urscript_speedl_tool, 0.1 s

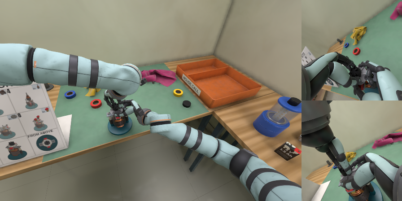R -132 392 360, -97 26 1, 1 0 100, 28, tips 12 11 104, 13 66 106, 5 37 61. L -138 375 360, 0 100 0, 84 0 -55, 25, tips 12 -20 104, 20 -58 105, 5 -57 105. Base. Camera 507, 1 69 73, 100 -2 0

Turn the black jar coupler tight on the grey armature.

speedl(in_tool([0.000, 0.000, 0.000, 0.00, 0.00, 0.00]), a=5) # right
rq_move(176) # right
set_thumb([0.000, 0.000, 0.000]) # right
set_index([0.000, 0.000, 0.000]) # right
set_middle([0.000, 0.000, 0.000]) # right
speedl(in_tool([0.003, 0.002, 0.001, 0.00, 0.00, 1.17]), a=5) # left
rq_move(222) # left
set_thumb([0.000, 0.000, 0.000]) # left
set_index([0.000, 0.000, 0.000]) # left
set_middle([0.000, 0.010, 0.001]) # left
set_base([0.000, 0.000, 0.00])
